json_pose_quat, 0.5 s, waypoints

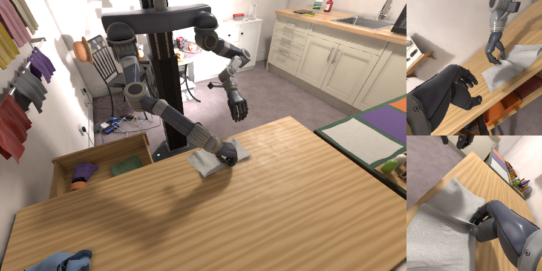R 609 61 794, 0 4 -100, 5 100 4, 3, tips 16 40 122, 21 57 124, 4 59 124, -12 56 122, -27 58 109. L 445 202 871, 42 -6 -91, -90 13 -42, 30, tips 15 -24 124, 21 -69 125, 4 -69 125, -13 -70 122, -27 -71 110. Base. Camera 1084 -234 1449, -69 28 -67, 40 92 -3
{"right": {"position": [0.609, 0.061, 0.794], "rotation": [0.000, -0.027, -0.999, -0.019], "gripper": 0.003, "thumb": [0.016, 0.040, 0.122], "index": [0.021, 0.057, 0.124], "middle": [0.004, 0.059, 0.124], "ring": [-0.012, 0.056, 0.122], "little": [-0.027, 0.058, 0.109]}, "left": {"position": [0.445, 0.202, 0.871], "rotation": [0.141, -0.637, 0.740, -0.165], "gripper": 0.030, "thumb": [0.015, -0.024, 0.124], "index": [0.021, -0.069, 0.125], "middle": [0.004, -0.069, 0.125], "ring": [-0.013, -0.070, 0.122], "little": [-0.027, -0.071, 0.110]}, "base": [0.000, 0.000, 0.000]}

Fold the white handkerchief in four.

{"right": {"position": [0.609, 0.064, 0.791], "rotation": [0.001, -0.027, -0.999, -0.022], "gripper": 0.000, "thumb": [0.016, 0.043, 0.121], "index": [0.021, 0.055, 0.124], "middle": [0.004, 0.058, 0.124], "little": [-0.027, 0.057, 0.109]}}
